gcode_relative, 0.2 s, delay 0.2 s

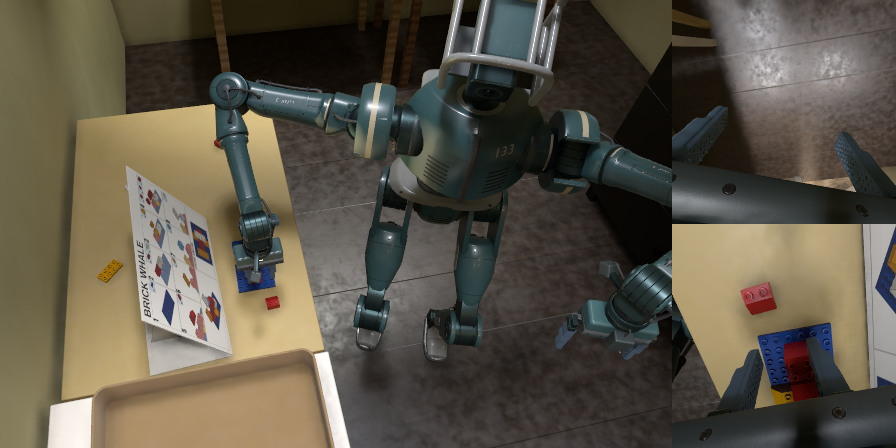R 278 -437 67, 0 -1 -100, 41 -91 1, 46. L 477 246 352, 0 0 -100, 0 100 0, 110. Base. Camera 979 -187 1292, -59 -6 -81, -16 99 4

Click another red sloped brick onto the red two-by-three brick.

T1 G91 G1 X6.4 Y6.3 Z-3.0 A0.1 B0.1 C0.6 S45.6
